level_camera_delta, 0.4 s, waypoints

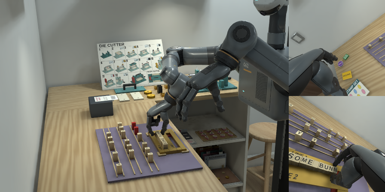R 31 587 1333, 0 100 -1, -100 0 9, 12, tips 16 27 124, 25 66 125, 6 44 72, -13 40 64. L 140 339 901, 0 100 0, 97 0 26, 96, tips 17 13 122, 29 -106 123, 6 -107 125, -18 -107 121. Camera 1449, -1 31 95, 100 4 0

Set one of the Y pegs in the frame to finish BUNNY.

R486471472500500500501t501499500i500500500m500500502r500501502 L500500500
